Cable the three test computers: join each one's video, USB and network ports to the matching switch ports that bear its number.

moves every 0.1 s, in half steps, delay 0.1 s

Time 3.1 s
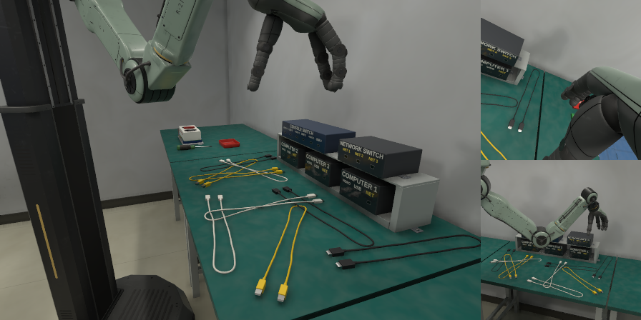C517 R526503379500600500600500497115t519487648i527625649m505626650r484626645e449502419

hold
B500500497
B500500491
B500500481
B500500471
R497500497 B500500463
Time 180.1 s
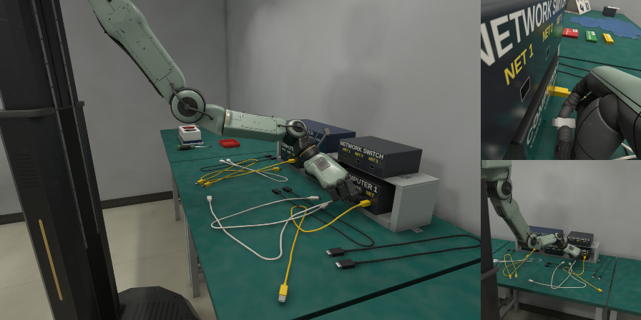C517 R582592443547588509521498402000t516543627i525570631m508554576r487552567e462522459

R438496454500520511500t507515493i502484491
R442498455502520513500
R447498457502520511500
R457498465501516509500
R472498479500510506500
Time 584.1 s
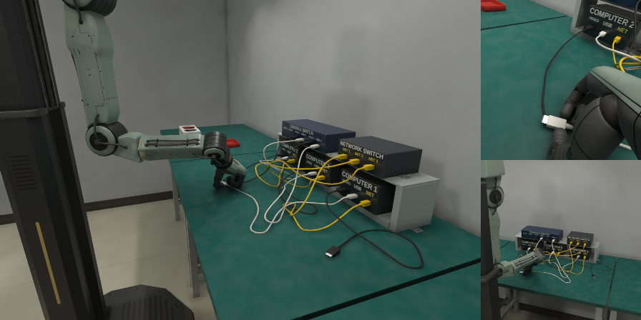C517 R486602495471591529574502567009t522537628i523576631m508553589r487548579e398545461

R498500499501492496500t500503500i500496500
R498500499504486495500t500504500i500495500
R500500500503490499500i500495500
R500500500500496500500i500495500
Rt501502498i501495497
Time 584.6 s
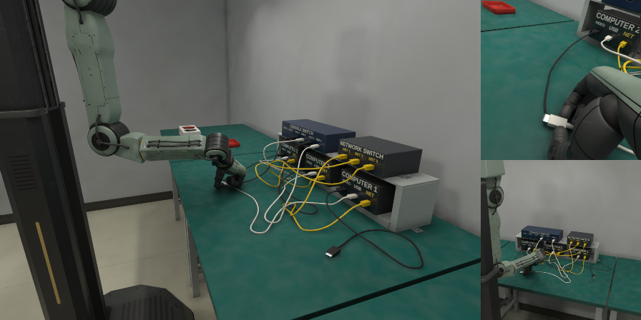C517 R486602494471591528569500572004t522539629i524572631m508553589r487548579e399545461

Rt502512493i503487491m500500497r500501497
Rt503522488i505479486m500500496r500500496
Rt503523487i505478486m500500496
Rt504524487i505477486m500500496r500500497
Rt504525487m500500496r500500497
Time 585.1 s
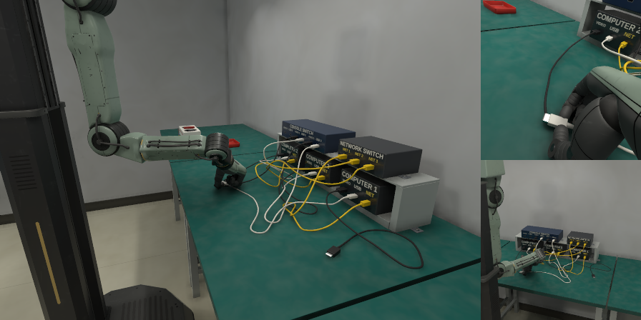C517 R486602494471591528569500572001t522541627i525569629m508553585r487548575e399545461

Rm500500496r500500497
R500496500t503522488i504480488m500500496r500501497
R500490500t503518491i504483491m500500496r500501497
R500482500t503516492i503485492m500500497r500501497
R502474501t502514493i503486493m500501497r500501497
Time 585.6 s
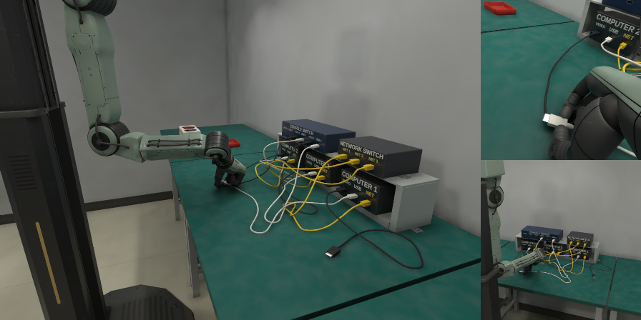C517 R486601494471591528569500572001t522541628i524569630m508553578r487550570e399545461

R506470502t502513494i502487493
R508472503t502512495i502488494r500502498
R508478503
R504488501t502511495i502489494
hold
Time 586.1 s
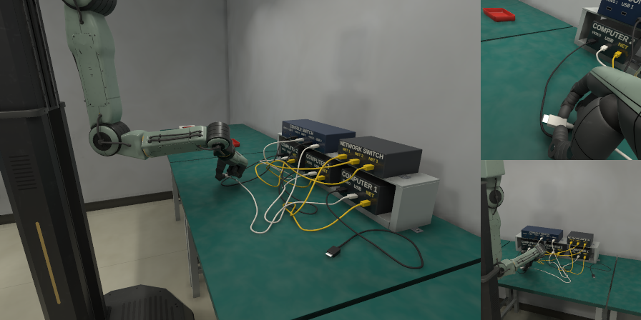C517 R487594495471592528569500572002t522541628i526569631m508554576r487552567e400545461

hold
hold
R506488513500510500500i502490495
R514474526500524500500t502510495
R519460541498536499500
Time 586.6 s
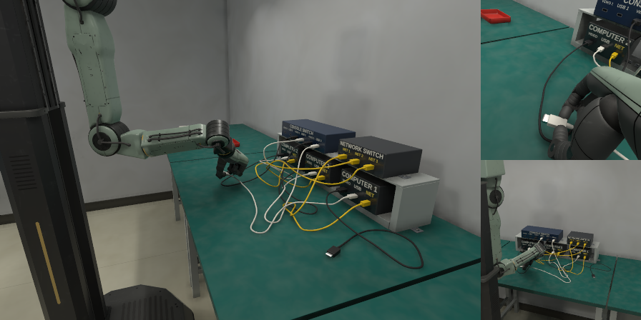C517 R488592497472591530573500568002t522541628i524569630m508554576r487552567e400545461

R524450549496544499500
R526452550497548497500
R525458548499548497500
R521466542498546499500
R520470537498544499500
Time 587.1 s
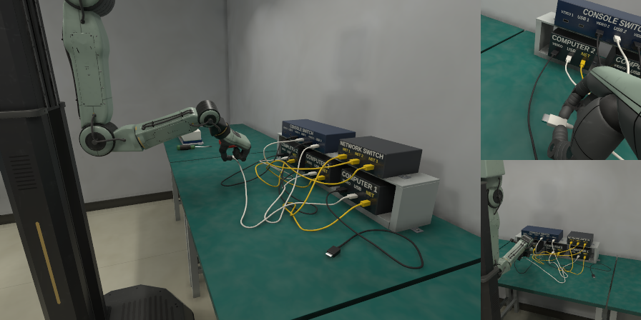C517 R496580510487593535595501532002t523540628i524569630m508554576r487552567e393545459

R520472537501544498500
R522474538501544498500
R522476538500546500500
R523476536500548500500
R523476536498548499500
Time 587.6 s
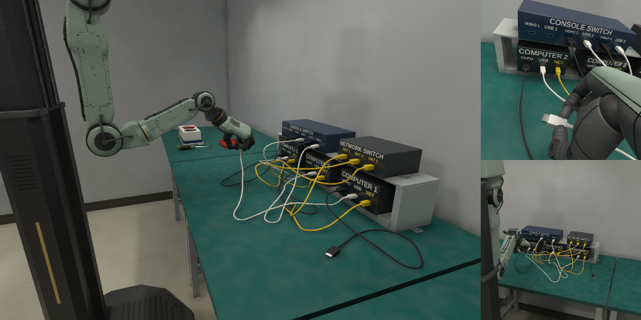C517 R502573520504593537599501489002t523540628i524569630m508554576r487552567e396545458

R527478536497548501500
R533480533499550502500
R538482529500550500500
R542484526500550500500
R545488523499550502500
